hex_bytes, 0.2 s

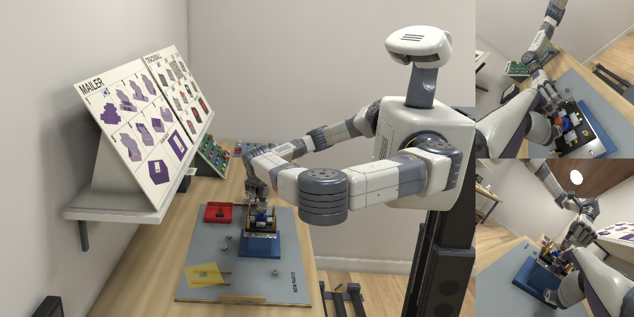R 93 647 1183, -5 81 -59, -5 -59 -80, 37, tips 15 21 125, 23 71 125, 6 74 126, -10 40 66, -21 39 60. L 86 581 1095, 0 100 0, -7 0 -100, 4, tips 15 -33 124, 16 -60 125, 7 -45 65, -10 -42 58, -22 -41 53. Base. Camera 1579, 1 36 93, 100 -2 0

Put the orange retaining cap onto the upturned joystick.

800800800800800800C628008008007F98107FC7F67F17FF8008008008008008007FB7FC812800800800FFF800800800800800800800800800800800800800800800800800800
